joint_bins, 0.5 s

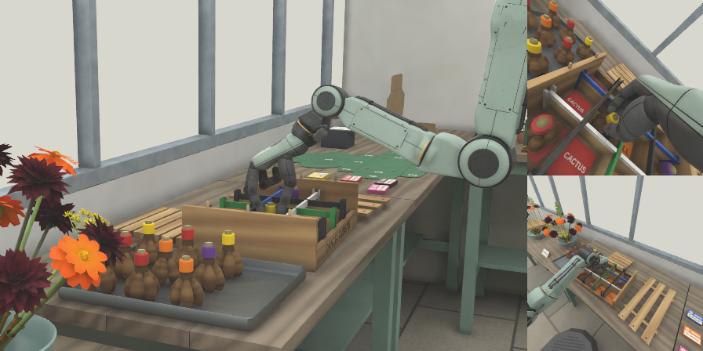R joints 35 0 112 10 -77 -15, 505 -235 88, 0 0 -100, 95 -33 0, 22, tips 20 34 149, 31 75 150, 8 75 150, -13 51 68. Torso joints 715. Base. Camera 776 1284 467, -16 -97 -20, -99 16 1

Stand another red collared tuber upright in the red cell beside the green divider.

112 143 147 118 96 147 114 128 119 128 127 137 128 128 138 128 128 127 136 128 128 128 128
